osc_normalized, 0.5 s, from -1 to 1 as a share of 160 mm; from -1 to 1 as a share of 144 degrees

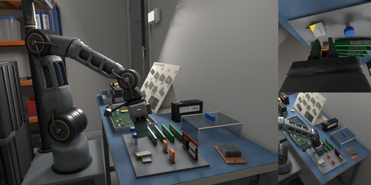R 316 -154 80, 16 -20 -97, 10 98 -19, 23. Base. Camera 152 -783 362, 24 95 -21, 97 -25 -3

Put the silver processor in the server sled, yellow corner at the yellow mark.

[-0.009, -0.110, -0.151, -0.025, 0.002, 0.035, -0.13, 0.000, 0.000, 0.000]
